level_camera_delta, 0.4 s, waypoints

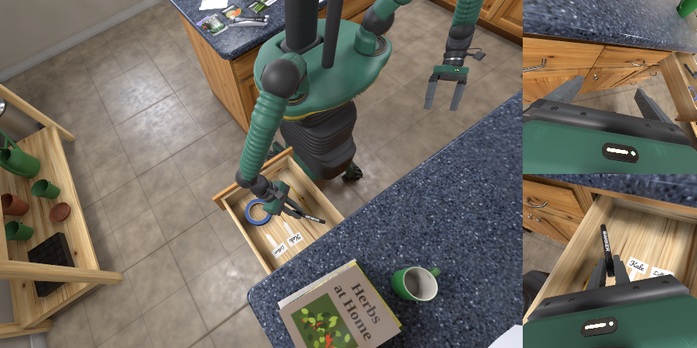R 18 888 264, 59 77 -24, -36 -1 -93, 17. L 587 827 645, -15 67 -72, -94 -32 -10, 110. Base. Camera 1006, -12 89 43, 99 13 0

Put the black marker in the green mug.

R555373521469465512483 L500500500 B500500500
